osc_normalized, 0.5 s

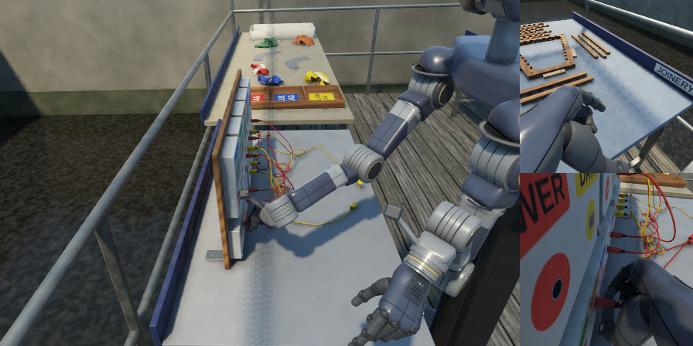R 629 -29 65, 53 -11 -84, -16 -99 3, 0, tips 14 36 105, 19 58 108, 7 44 66, -10 42 58, -22 41 52. L 397 440 238, 60 -12 -79, -24 -97 -3, 54, tips 16 -1 124, 15 -96 125, 6 -44 74, -10 -40 66, -21 -39 59. Base. Camera 534 858 809, 5 -85 -53, -100 -4 -3

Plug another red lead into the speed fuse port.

[-0.233, -0.009, 0.249, 0.000, 0.000, 0.014, 0.68, -0.006, -0.096, 0.029, -0.019, 0.092, 0.031, -0.006, 0.000, 0.030, 0.001, -0.004, 0.030, 0.003, -0.009, 0.033, 0.445, -0.529, -0.099, 0.008, 0.019, -0.461, 0.54, 0.008, -0.119, -0.107, 0.008, 0.126, -0.112, 0.000, 0.000, 0.000, 0.000, 0.000, 0.000, 0.000, 0.000, 0.000, 0.002, 0.001, 0.001]
